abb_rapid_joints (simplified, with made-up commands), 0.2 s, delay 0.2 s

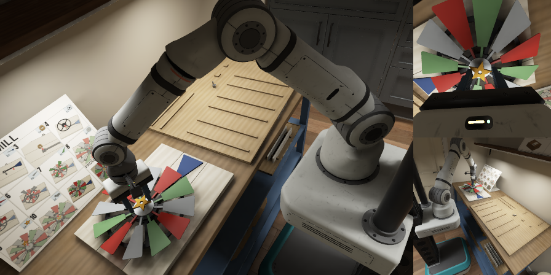R joints -47 39 91 0 49 60, 458 436 86, 0 1 -100, 23 97 1, 45. Torso joints 512. Base. Camera -30 615 744, 51 -50 -70, -78 -61 -13
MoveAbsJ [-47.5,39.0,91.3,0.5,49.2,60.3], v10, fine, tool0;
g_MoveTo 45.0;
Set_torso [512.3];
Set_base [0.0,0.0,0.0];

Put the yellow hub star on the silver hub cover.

MoveAbsJ [-47.5,39.8,91.6,0.5,48.0,60.3], v30, fine, tool0;
g_MoveTo 35.5;
